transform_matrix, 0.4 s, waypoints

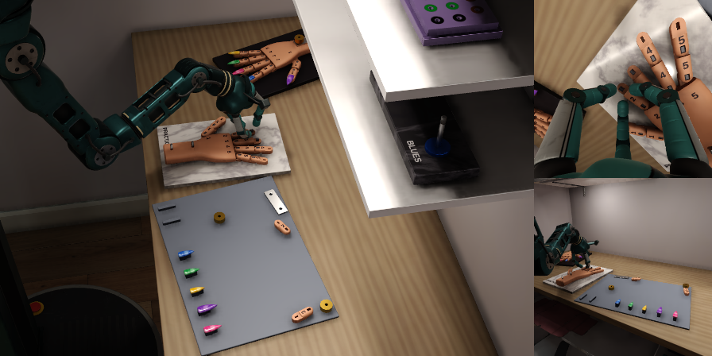R 540 226 45, 27 7 -96, -93 -25 -28, 23, tips 0 -20 152, 17 10 153, -17 10 153. Base. Camera 336 -1238 1389, 12 69 -72, 99 -16 0
matrix: 0.260 -0.926 0.275 0.540 -0.965 -0.250 0.073 0.226 0.001 -0.284 -0.959 0.045; gripper: 0.023; thumb: 0.000 -0.020 0.152; index: 0.017 0.010 0.153; middle: -0.017 0.010 0.153
base: 0.000 0.000 0.000

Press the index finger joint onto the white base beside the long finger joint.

matrix: 0.260 -0.926 0.274 0.540 -0.966 -0.250 0.073 0.226 0.001 -0.284 -0.959 0.055; gripper: 0.025; index: 0.019 0.011 0.152; middle: -0.018 0.011 0.153
